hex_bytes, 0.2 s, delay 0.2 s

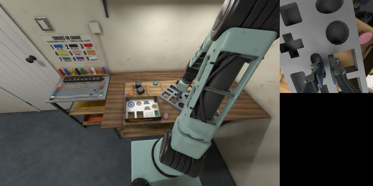R 293 585 426, 1 100 1, -68 1 -73, 14. Base. Camera 724, 0 78 63, 100 0 0

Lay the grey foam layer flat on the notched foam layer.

6669AE8058107F2658EF3800800800
